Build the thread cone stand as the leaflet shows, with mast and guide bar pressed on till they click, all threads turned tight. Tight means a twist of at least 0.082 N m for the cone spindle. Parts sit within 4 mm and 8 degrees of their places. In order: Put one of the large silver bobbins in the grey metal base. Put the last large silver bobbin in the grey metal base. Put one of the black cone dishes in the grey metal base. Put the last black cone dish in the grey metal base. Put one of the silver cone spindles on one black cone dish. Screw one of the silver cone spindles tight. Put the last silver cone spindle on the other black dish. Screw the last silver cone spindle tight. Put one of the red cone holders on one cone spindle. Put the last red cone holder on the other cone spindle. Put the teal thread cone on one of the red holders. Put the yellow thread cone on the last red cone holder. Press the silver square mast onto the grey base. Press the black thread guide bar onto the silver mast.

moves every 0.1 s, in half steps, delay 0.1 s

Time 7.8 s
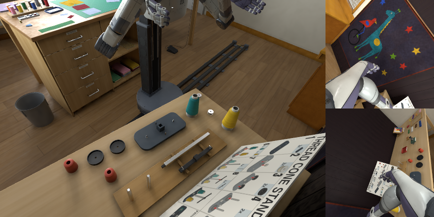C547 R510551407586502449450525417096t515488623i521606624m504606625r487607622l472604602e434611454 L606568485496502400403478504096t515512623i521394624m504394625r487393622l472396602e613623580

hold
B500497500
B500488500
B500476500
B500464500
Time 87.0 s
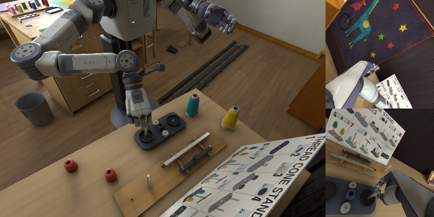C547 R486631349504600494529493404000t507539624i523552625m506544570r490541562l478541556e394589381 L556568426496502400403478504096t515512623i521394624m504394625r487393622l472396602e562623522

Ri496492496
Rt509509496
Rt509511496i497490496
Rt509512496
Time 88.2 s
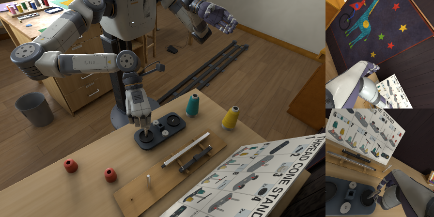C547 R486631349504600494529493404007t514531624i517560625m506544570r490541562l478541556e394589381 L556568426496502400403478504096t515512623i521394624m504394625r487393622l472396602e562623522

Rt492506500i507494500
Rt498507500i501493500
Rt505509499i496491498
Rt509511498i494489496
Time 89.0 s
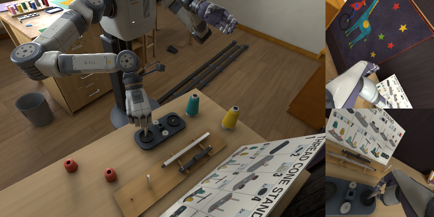C547 R486632349504600494529493404000t507538624i522553625m506544570r490541562l478541556e394589381 L556568426496502400403478504096t515512623i521394624m504394625r487393622l472396602e562623522

Rt509509497i497491496
Rt510510496i497490495
Ri497490495
hold
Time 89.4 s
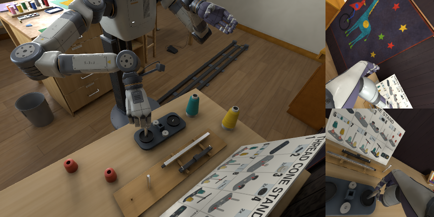C547 R486631349504600494529493404000t510536624i520555626m506544570r490541562l478541556e393589381 L556568426496502400403478504096t515512623i521394624m504394625r487393622l472396602e562623522

Ri500489496
Rt503499500i499501500
Rt502497500i499504500
Rt502496500i499505500
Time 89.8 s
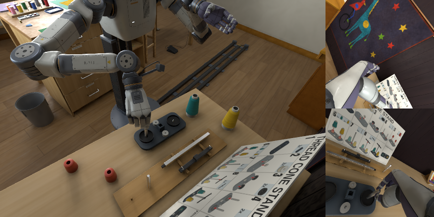C547 R486632349503600494528493404001t513535624i516556626m506544570r490541562l478541556e393589381 L555568426496502400403478504096t515512623i521394624m504394625r487393622l472396602e562623522

Rt500497500i502503500
Rt494500500i506500500
Rt490503500i510497500
Rt490506500i509495500
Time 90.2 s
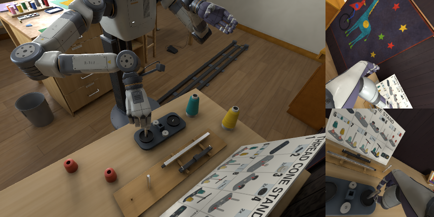C547 R486632349504600494529493404007t513531624i518560626m506544570r490541562l478541556e394589381 L556568426496502400403478504096t515512623i521394624m504394625r487393622l472396602e562623522

Rt495507499i504494499
Rt503509499i498492498
Rt509510498i495489497
Rt510510498i495489497
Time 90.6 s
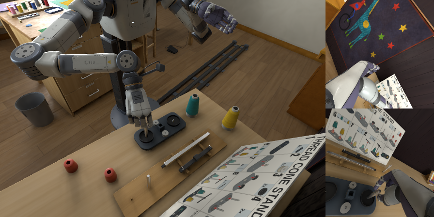C547 R486632349504600494528493404000t505538624i526553625m506544570r490541562l478541556e394589381 L556568426496502400403478504096t515512623i521394624m504394625r487393622l472396602e562623522

Rt510506499i497493498
Ri497493497
R500502500t510507498i497493496
Rt510508497i496492496
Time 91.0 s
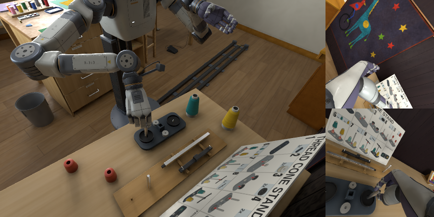C547 R486631349504600493528493404000t507538624i523552626m506544570r490541562l478541556e393589381 L556568426496502400403478504096t515512623i521394624m504394625r487393622l472396602e562623522

Rt511509497
Rt511510497i497491496
Rt510511496
hold
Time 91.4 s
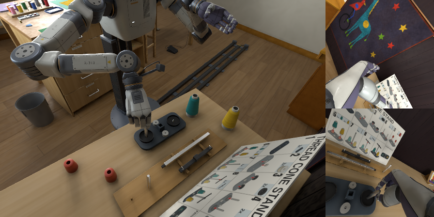C547 R486632349504600494528493404000t511536624i518556626m506544570r490541562l478541556e393589381 L556568426496502400403478504096t515512623i521394624m504394625r487393622l472396602e562623522

Rt508512496
Rt504497500i499502500
Rt504495500i499505500
Rt502496500i500504500
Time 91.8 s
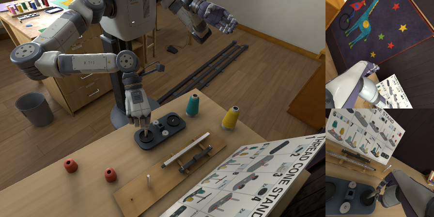C547 R486632349504600494528493404002t514533624i516557625m506544570r490541562l478541556e393589381 L555568426496502400403478504096t515512623i521394624m504394625r487393622l472396602e562623522

Rt495498500i504502500
Rt490502500i508499500
Rt489505500i510496500
Rt494507500i507494500
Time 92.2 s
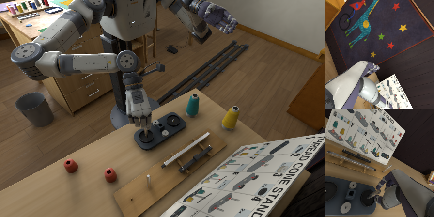C547 R486632349504600494529493404006t510531624i520560625m506544570r490541562l478541556e394589381 L556568426496502400403478504096t515512623i521394624m504394625r487393622l472396602e562623522

Rt501508500i501493499
Rt507510498i496490497
Rt509510498i494489496
Rt510506499i496493498
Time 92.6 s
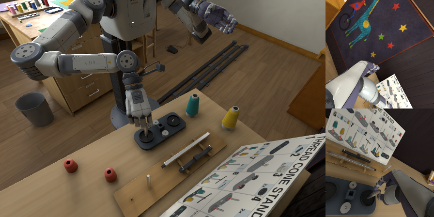C547 R486632349503600494528493404000t506539624i525552625m506544570r490541562l478541556e394589381 L556568426496502400403478504096t515512623i521394624m504394625r487393622l472396602e562623522

hold
Rt510507498i497493497
Rt510508497
Rt510509497i496492496
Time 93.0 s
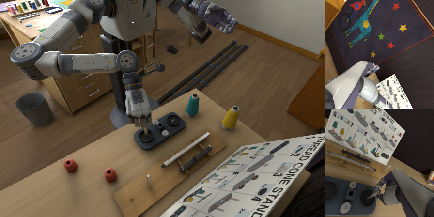C547 R486632349504600494529493404000t508538624i523553626m506544570r490541562l478541556e394589381 L556568426496502400403478504096t515512623i521394624m504394625r487393622l472396602e562623522

hold
Rt510511496i498490496
hold
hold
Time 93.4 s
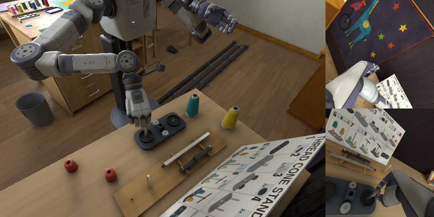C547 R486632349504600494529493404000t511535624i518556626m506544570r490541562l478541556e394589381 L556568426496502400403478504096t515512623i521394624m504394625r487393622l472396602e562623522

Rt503499500i499501500
Rt502496500i498504500
Ri499505499
Rt498498499i502503499
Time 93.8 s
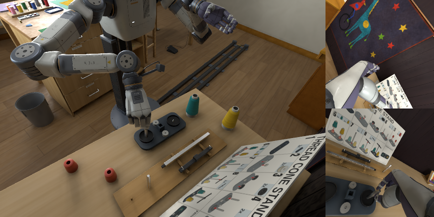C547 R486632349504600494529493404003t515533624i516558626m506544570r490541562l478541556e393589381 L556568426496502400403478504096t515512623i521394624m504394625r487393622l472396602e562623522

Rt493501500i507500500
Rt489504500i509497501
Rt490506500i508495500
Rt497507499i503494499
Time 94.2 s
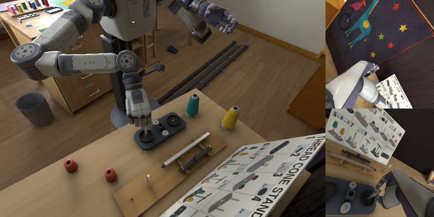C547 R486632349504600494529493404005t508532624i523559626m506544570r490541562l478541556e394589381 L556568426496502400403478504096t515512623i521394624m504394625r487393622l472396602e562623522

Rt505509499i498491498
Rt510510498i495489497
Rt511506500
Rt510506499
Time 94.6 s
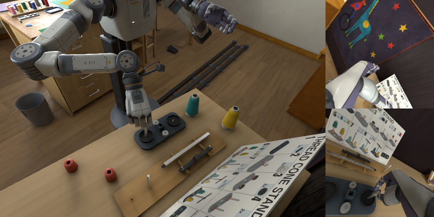C547 R486632349504600494528493404000t506539624i525552625m506544570r490541562l478541556e394589381 L556568426496502400403478504096t515512623i521394624m504394625r487393622l472396602e562623522

Ri497493497
Rt509508498i496492497
Rt510508497i496492496
Rt510509497
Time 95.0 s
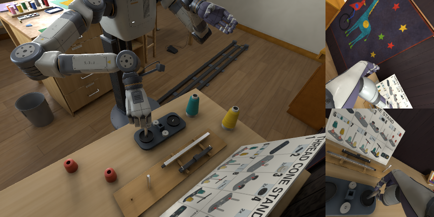C547 R486632349504600494529493404000t508538624i522554626m506544570r490541562l478541556e393589381 L556568426496502400403478504096t515512623i521394624m504394625r487393622l472396602e562623522

Rt510510496i498490495
Rt509512496i498489496
hold
Rt504500500i499500500
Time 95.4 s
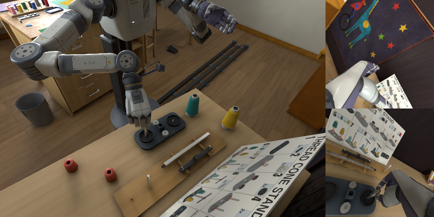C547 R486632349504600494529493404000t512535624i517556625m506544570r490541562l478541556e393589381 L556568426496502400403478504096t515512623i521394624m504394625r487393622l472396602e562623522

Rt503497500i500503500
Rt502496499i500505499
Rt499497499i501503499
Rt494499500i505501500
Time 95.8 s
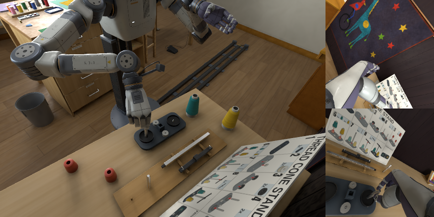C547 R486632349504600494529493404005t516532624i516559625m506544570r490541562l478541556e394589381 L556568426496502400403478504096t515512623i521394624m504394625r487393622l472396602e562623522

Rt490503500i509498500
Rt489506500i509495500
Rt494507500i505494500
Rt502508500i500492499
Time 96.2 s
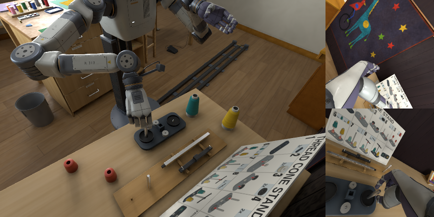C547 R486632349504600494529493404003t506533624i525558625m506544570r490541562l478541556e394589381 L556568426496502400403478504096t515512623i521394624m504394625r487393622l472396602e562623522

Rt508510498i495489497
Rt510510498i495489496
Rt510506499i496493498
hold
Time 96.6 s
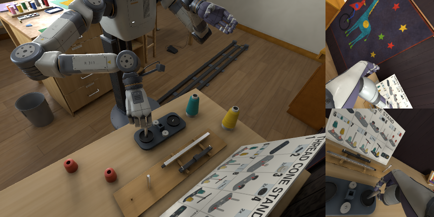C547 R486632349504600494529493404000t506539624i524552625m506544570r490541562l478541556e394589381 L556568426496502400403478504096t515512623i521394624m504394625r487393622l472396602e562623522

Rt510507498i496493497
Rt510508497
Rt510509497i497491496
Rt510510496
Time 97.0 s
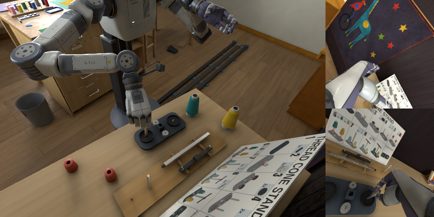C547 R486632349504600494529493404000t508537624i521554626m506544570r490541562l478541556e394589381 L556568426496502400403478504096t515512623i521394624m504394625r487393622l472396602e562623522

Rt510511496i498490495
Rt509512496
hold
Rt503499500i499502500
